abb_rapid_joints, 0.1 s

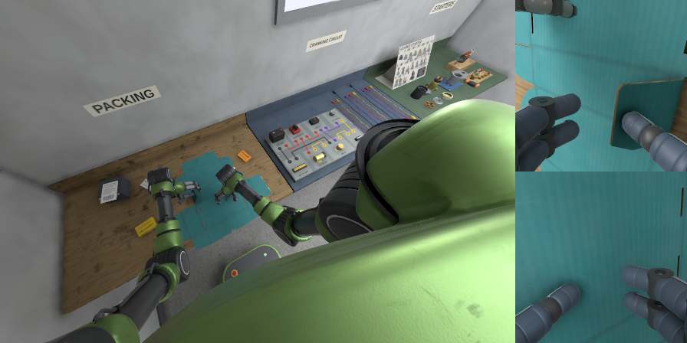R joints -19 5 83 -7 -91 -72, 469 -23 32, -2 54 -84, -2 84 54, 32, tips 0 -25 145, 12 24 146, -12 24 147. L joints -8 16 78 -5 -94 -81, 561 88 83, 2 -57 -82, -2 82 -57, 32, tips 0 25 146, 12 -24 147, -12 -24 147. Torso joints 781. Base. Camera 88 -31 920, 44 -24 -87, -48 -88 0
T_ROB_R: MoveAbsJ [-19.2,5.3,83.4,-6.8,-91.0,-72.2], vmax, fine, tool0;
T_ROB_R: g_MoveTo 32.3;
T_ROB_R: Set_thumb [0.0,-25.3,145.5];
T_ROB_R: Set_index [11.5,24.2,146.5];
T_ROB_R: Set_middle [-11.5,24.0,146.5];
T_ROB_L: MoveAbsJ [-7.5,15.9,77.7,-5.0,-94.2,-81.2], vmax, fine, tool0;
T_ROB_L: g_MoveTo 32.4;
T_ROB_L: Set_thumb [0.0,25.3,145.8];
T_ROB_L: Set_index [11.5,-24.2,146.7];
T_ROB_L: Set_middle [-11.5,-24.2,146.7];
Set_torso [780.7];
Set_base [0.0,0.0,0.0];

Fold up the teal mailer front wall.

T_ROB_R: MoveAbsJ [-19.0,5.4,82.0,-6.6,-89.7,-72.4], vmax, fine, tool0;
T_ROB_R: g_MoveTo 53.9;
T_ROB_R: Set_thumb [0.0,-47.1,148.3];
T_ROB_R: Set_index [11.5,25.0,146.6];
T_ROB_R: Set_middle [-11.5,24.3,146.6];
T_ROB_L: MoveAbsJ [-3.7,13.6,84.6,-5.1,-97.5,-85.3], vmax, fine, tool0;
T_ROB_L: g_MoveTo 32.1;
T_ROB_L: Set_thumb [0.0,25.3,145.9];
T_ROB_L: Set_index [11.5,-24.7,146.2];
T_ROB_L: Set_middle [-11.5,-24.7,146.2];
Set_torso [779.9];
Set_base [0.0,-0.1,0.0];
